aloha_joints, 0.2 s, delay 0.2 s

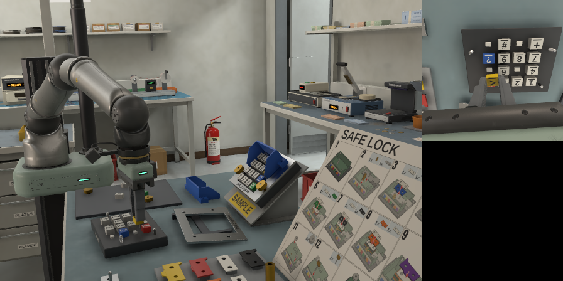R joints -17 59 5 49 -4 72 100, 702 224 67, 0 0 -100, -98 -18 0, 20. Torso joints 500. Base. Camera 1634 119 428, -94 28 -21, 29 96 -3
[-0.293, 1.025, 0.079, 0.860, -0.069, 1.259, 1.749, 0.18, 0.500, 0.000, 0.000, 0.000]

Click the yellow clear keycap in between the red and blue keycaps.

[-0.284, 1.045, 0.065, 0.839, -0.060, 1.252, 1.790, 0.08, 0.500, 0.000, 0.000, 0.000]
